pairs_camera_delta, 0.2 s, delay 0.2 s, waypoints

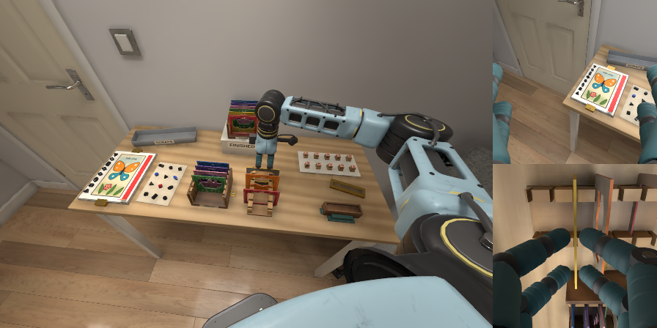R 61 -3 642, 0 65 76, -11 75 -65, 6, tips 19 -11 131, 19 11 131, -19 11 131, -19 -11 131. L -515 48 189, -34 -42 84, 93 -28 23, 112, tips 19 66 131, 19 -66 131, -19 -66 131, -19 66 131. Base. Head -24 49. Camera 1419, 0 -66 -75

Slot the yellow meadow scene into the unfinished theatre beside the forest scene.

R: position x=-2 y=+4 z=+4 rotation rx=+0.0 ry=-0.2 rz=+0.0 grip=-1 thumb thumb_x=+0 thumb_y=+0 thumb_z=+0 index index_x=+0 index_y=+0 index_z=+0 middle middle_x=+0 middle_y=+0 middle_z=+0 ring ring_x=+0 ring_y=+1 ring_z=+0 | L: position x=-1 y=+0 z=+0 rotation rx=+0.1 ry=+0.0 rz=+0.0 | base forward=+0 left=+0 turn_left=+0.0 | head pan=+0.9 tilt=-0.1
